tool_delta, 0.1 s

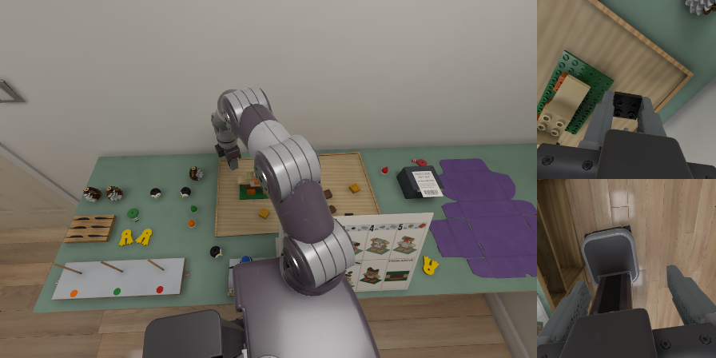R 389 629 -179, 0 100 0, 16 0 -99, 94. L -139 756 566, -1 100 2, -46 -2 89, 31. Base. Head 81 57. Camera 868, 0 84 55, 100 0 0

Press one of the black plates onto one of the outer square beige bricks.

R500500500500500500500 L486465465501500527490 B500500500 E499500
